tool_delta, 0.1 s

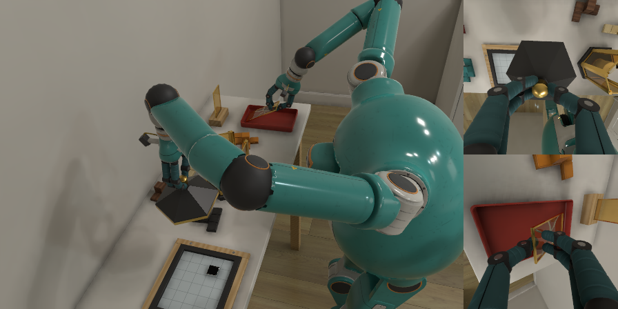R 70 912 1320, -46 88 14, -84 -48 26, 5, tips 0 -12 146, 12 9 146, -12 9 146. L -195 721 760, 0 100 1, 33 -1 94, 14, tips 0 17 144, 12 -12 146, -12 -15 147. Base. Camera 984, -6 65 76, 100 10 0

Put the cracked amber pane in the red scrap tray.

R499488517509500500501t500499499i500504501m500503501 L500500499500500500486t500471485i500522489m500526487 B500500500
